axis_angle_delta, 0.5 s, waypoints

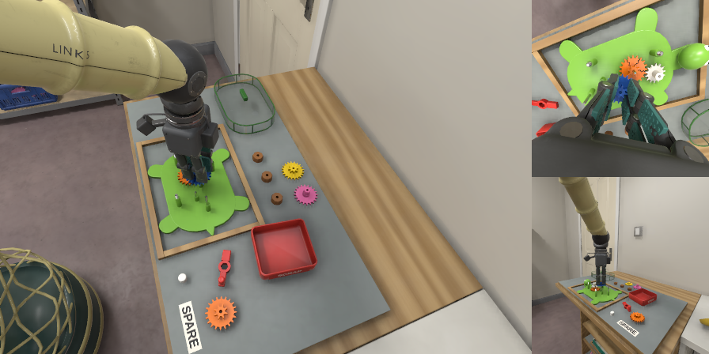R 753 -174 88, 1 0 -100, 67 74 1, 17. Camera 668 -559 594, 32 49 -81, 88 -48 6

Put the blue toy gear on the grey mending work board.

position: 16.6 1.5 1.2; gripper: 1.3
